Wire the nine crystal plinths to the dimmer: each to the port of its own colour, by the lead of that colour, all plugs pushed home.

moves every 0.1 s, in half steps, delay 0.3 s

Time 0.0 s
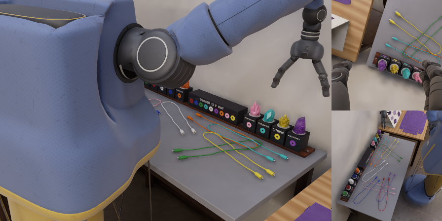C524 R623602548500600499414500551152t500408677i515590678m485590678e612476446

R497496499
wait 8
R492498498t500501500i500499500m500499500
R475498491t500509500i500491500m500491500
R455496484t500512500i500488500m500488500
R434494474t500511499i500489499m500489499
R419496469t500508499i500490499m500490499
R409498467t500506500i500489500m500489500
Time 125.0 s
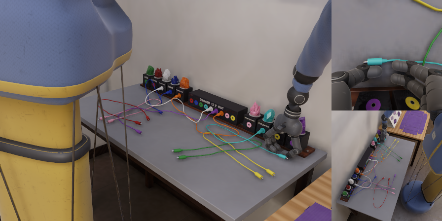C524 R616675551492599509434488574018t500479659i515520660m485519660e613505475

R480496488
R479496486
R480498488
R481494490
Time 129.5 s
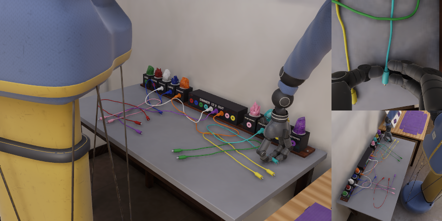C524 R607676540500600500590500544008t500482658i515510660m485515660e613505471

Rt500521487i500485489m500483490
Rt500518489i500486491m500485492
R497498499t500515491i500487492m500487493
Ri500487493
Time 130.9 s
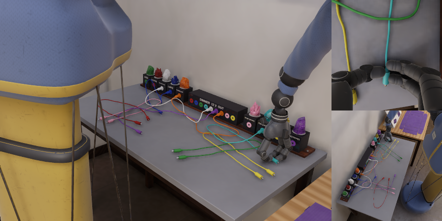C524 R607676540500600500590500544002t500486657i515507659m485513659e613505472

R471416534497474506500t500516490i500485491m500485492
R454422559495466507500t500518488i500483490m500483491
R437442582494458506500t500521486i500482488m500481489
R428468594492452507500i500481488e518520601
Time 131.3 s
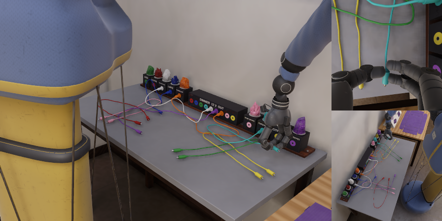C524 R604659543498600500584501554002t500486658i515508660m485513660e611500464

R427486596490448507500m500480489e518520626
R426492599490444507500
R423498594488444507500t500522485
R424498591488444507500
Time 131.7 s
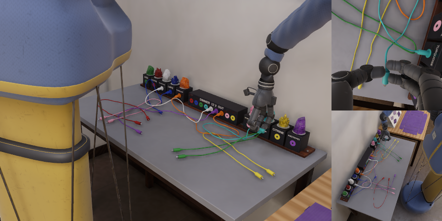C524 R590651562495600494560508579002t500486658i515507660m485513660e615503483

R426496590488444504500
R426498590489444501500e479520655
R427498587489444501500e469514658
R430496585488446499500e461512651
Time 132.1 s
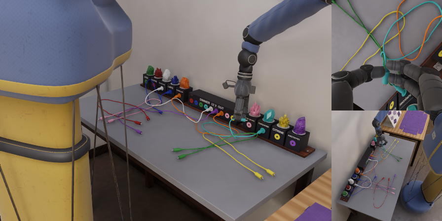C524 R576651580495599484526517595001t500486658i515507660m485513660e615507506

R428496586488448499500e449516650
R428498586488450499500e440516646
R428500586489452497500e431514642
R427498587491452496500e424510637
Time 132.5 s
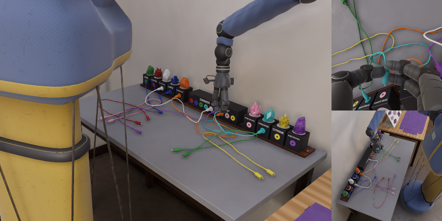C524 R561651600503597475485525596001t500486658i515507660m485513660e608511540

R431504587493458495500
R436514587494462494500
R456528574495470496500e421506597
R481542558498476496500e433498577
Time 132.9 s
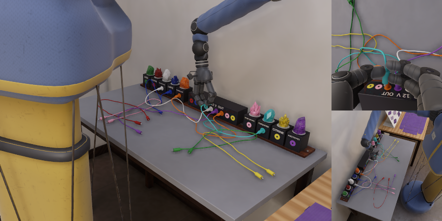C524 R546652619515594470452533581001t500486658i515507660m485513661e593513572

R504546537501486497500e458510543
R515544515502494499500
R519534501
R512520498i500481488m500480488
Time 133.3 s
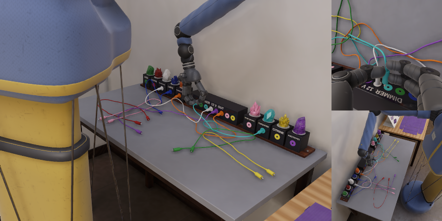C524 R539661636524593471436538567001t500486658i515507660m485513661e574515596

R504508500t500519488i500483490m500483490
Rt500516490i500486492m500485492
R497498499
hold
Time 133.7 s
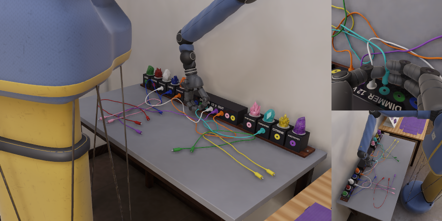C524 R543667636524593472436537567001t500486658i515507660m485513661e573519596

hold
hold
hold
R498496496
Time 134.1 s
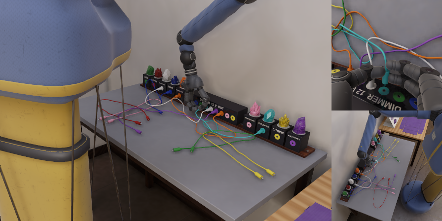C524 R543667636524593472436537567002t500486658i515507661m485513661e574519596

hold
hold
hold
R499496503496498502500
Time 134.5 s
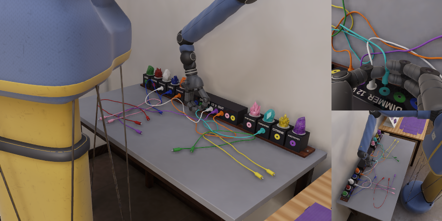C524 R543667636524593472436537567002t500486658i515507661m485513661e574519595

R504494507494498506500
R508494511496498505500
R512496514
R514498513
R517498514500500500500
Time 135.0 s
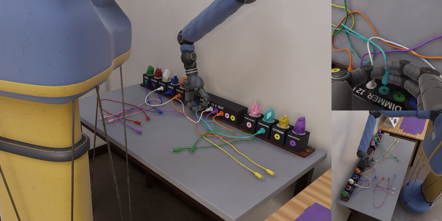C524 R543666637522593470434537566002t500486658i515507661m485513661e573519596

R518496517t500518488i500484490m500484490
R515494515t500520486i500482488m500482489
Rt500523484i500480487m500480488
R507496508
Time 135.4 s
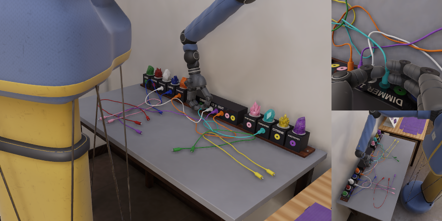C524 R546667639522593469434537565002t500486658i515507661m485513661e573519596

hold
R509498509
hold
R508498507
hold
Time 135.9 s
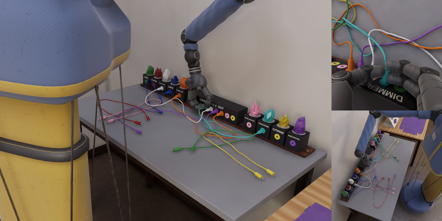C524 R547666640522593469433537565001t500486659i515507660m485512660e573519596

hold
R505498504
R501496502
Rt500517488i500488491m500487491
Rt500504496i500502497m500498497
Rt500495500i500511499m500506499
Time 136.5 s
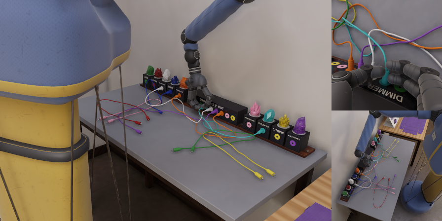C524 R547666640522593469433537565001t500486659i515507660m485512660e573519596

Rt500493501i500512500m500507500
Rt500493501i500511501m500507501
Ri500505501
Rt500500499i500501500
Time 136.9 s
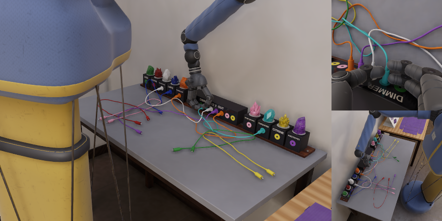C524 R547666640522593469434537565005t500485658i515511659m485514659e573519596

R496494497t500501500
R485484494m500501500
R472470490500498500500m500500499
R458456477501488502500m500499500
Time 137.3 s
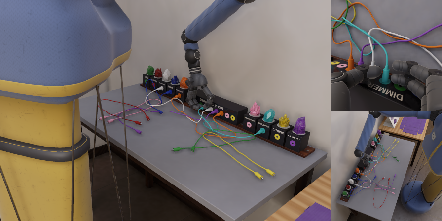C524 R547666640522593470434537565020t500478658i515520660m485520660e573519596

R451450463504472503500
R449458443505454504500e520464487
R452468428503442505500m500499500
R458480423504436507500
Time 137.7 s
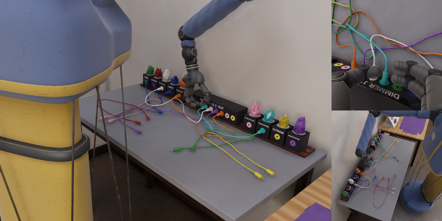C524 R541659637523593472429536561018t500479659i515520660m485520660e576513595

R467488422503432510500
R474494423501430511500
R478498426500430509500e540494451
R478500430500430509500e548512433
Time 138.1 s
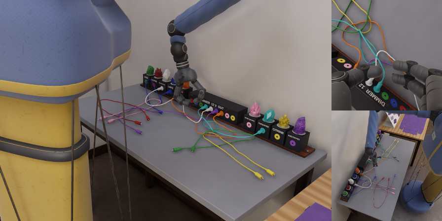C524 R531654622528595488408530524018t500479659i515520660m485519660e582508588

R479500432499430510500e557526412
R479500432497430511500e563536393
R482500433497430511500e560536384
R483502434496430509500
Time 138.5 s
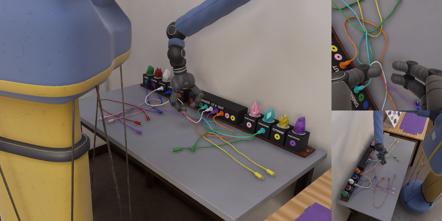C524 R527654608525597501406524478018t500479659i515520660m485519660e589508580

R480502434496428509500
R478500434493428508500e539512404
R479500432492428507500e534520402
R480500429491430505500
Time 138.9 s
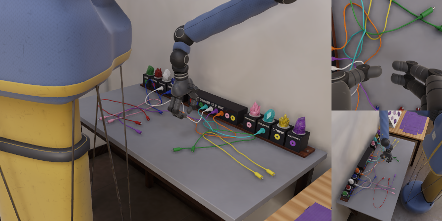C524 R523654594514599509429516431018t500479659i515520660m485519660e600514559

R479502427491430505500
R474506423490432503500
R473510421490434503500e508526448
R474514423491442500500e509534450
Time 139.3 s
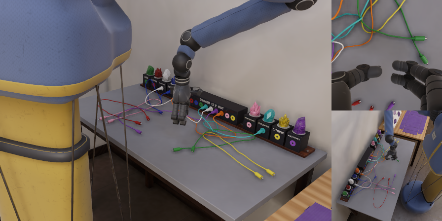C524 R518655579505600508475509404018t500479659i515520660m485519660e606517543

R477524428493452499500
R481534444496468500500
R487538464497486499500
R492534481
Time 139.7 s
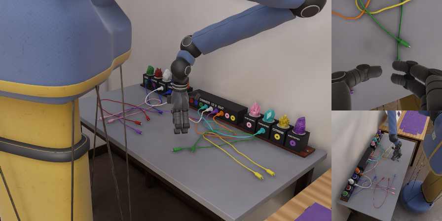C524 R513657561500600502524502403018t500479659i515520660m485519660e608523534

R497526495500498500500
R498514496
hold
hold
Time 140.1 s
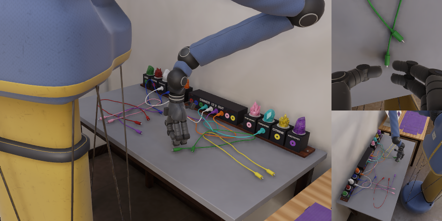C524 R511665553501600500539500408018t500479659i515520660m485519660e606529533

hold
hold
R496498502
hold
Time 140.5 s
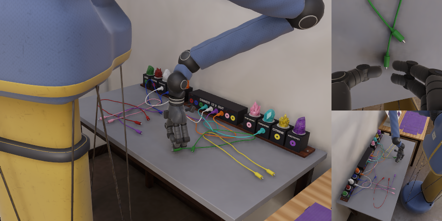C524 R511667552500600500539500408018t500479659i515520660m485519660e606530532

hold
hold
R507506505
R518516508500502500500
R523528508
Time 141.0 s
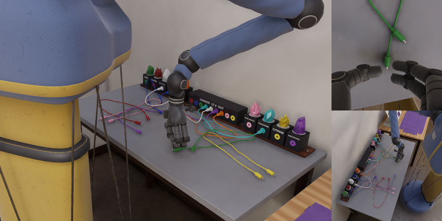C524 R511668553500600500539500408018t500479659i515520660m485519660e606530532

R517532507
R509528504e501504493
R501520502
hold
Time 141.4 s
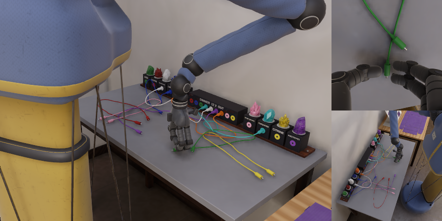C524 R515673555500600500539499408018t500479659i515520660m485519660e607531530

R496500497
hold
hold
Rt500504500i500495500m500495500
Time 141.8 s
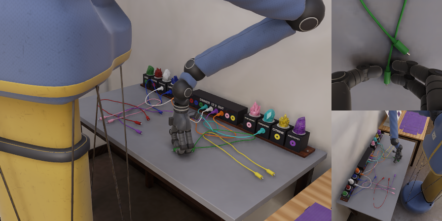C524 R516676555500600500539500408017t500479658i515520660m485519660e606532530

R496498497
Rt500504500
Rt500503500i500495500m500496500
Rt500498500m500501500
Ri500495500m500501500
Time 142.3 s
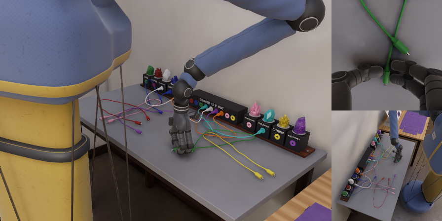C524 R515676555500600500539500408011t500482658i515516660m485516660e606532530

Ri500495500
Ri500495500
Ri500495500
Ri500495500
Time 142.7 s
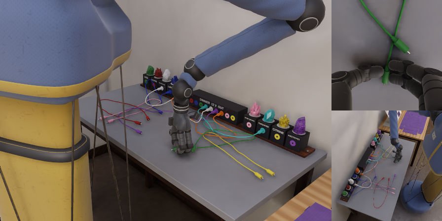C524 R515676555500600500539500408009t500481658i515511660m485515660e606532530

Rt500505498i500497498m500497499
Rt500514493i500491494m500490495
Rt500522487i500485490m500483491
Rt500522486i500483489m500482490
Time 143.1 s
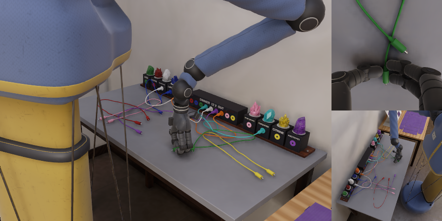C524 R515676555500600500539500408009t500480658i515508660m485516660e606532530

Rt500521486i500482488m500482490
R499492498
R499476498t500520488i500483489m500483491
R498456501500502500500t500517490i500485491m500486492
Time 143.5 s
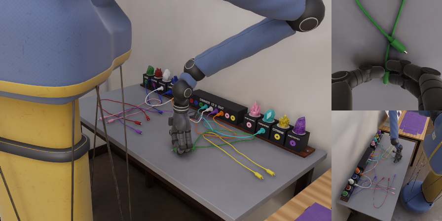C524 R515676555500600500539500408003t500485657i515508660m485514659e606532530

R499436507502514499500t500515491i500486492m500487493
R498424517504528500500t500517490i500485492m500486493
R503422539506544499500t500519488i500483490m500484491e511456499
R506430558508558498500t500521486i500481488m500482490e504458520
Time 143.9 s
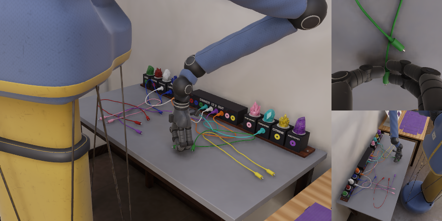C524 R516671555500600500538500407002t500485658i515507660m485513659e607529528

R508450573507564496500t500522484i500480487m500481489
R507468580507568496500
R510482581508570493500
R509492579509570491500e476502577
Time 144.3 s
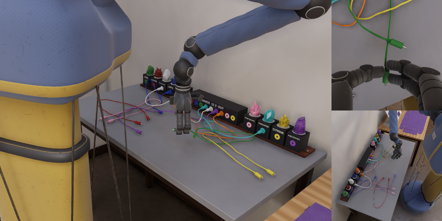C524 R517655563501600505506505400002t500485658i515507660m485513659e609521529

R507496576506570490500e470502587
R506498574506570490500e464500590
R507498576505572488500
R506498574503570489500e452484601
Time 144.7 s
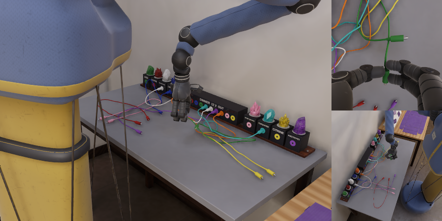C524 R520651583510599508450512414002t500485658i515507660m485512660e604520549

R506498574501572488500e448464610
R508496578499572489500e441452609
R508496578498570488500e444462594
R509498579498570488500e440464587
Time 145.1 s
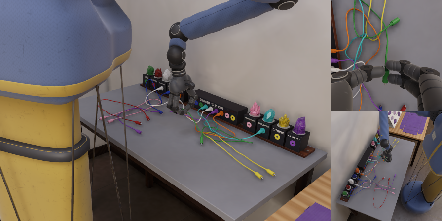C524 R522651598519598504417518447002t500485658i515507660m485512660e596518565

R512498582496570488500e443468576
R516500585495568491500e445474566
R518508588493566492500e448494555
R523516585494560494500e457520539
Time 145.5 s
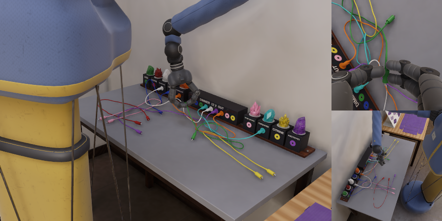C524 R525652615526596490403526497002t500485658i515507660m485512660e583509588

R529530571495550496500e468540524
R531540554495538496500e466530525
R530542529498522496500e467514527
R525538512e482512512
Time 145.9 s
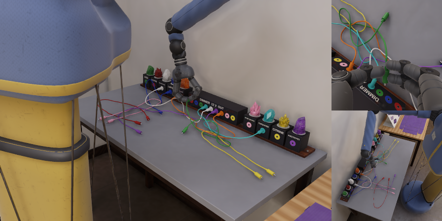C524 R531655636521593471418533547002t500485658i515507660m485512660e570510601

R517528502
R510518497
R504508498t500521485i500481488m500482490
Rt500518488i500484490m500485492
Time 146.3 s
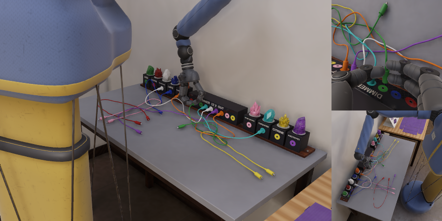C524 R537663643518592466426536557002t500485658i515507660m485512660e565512605

Rt500517490i500485492m500486493
Ri500485491
R497496499502502499500t500517489
R497496499504506495500
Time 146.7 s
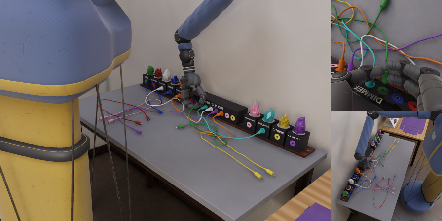C524 R538666642518592466426536557002t500485658i515507660m485512660e565514604

R496498500507508492500
R496500500509508491500
R496500500509508491500
hold
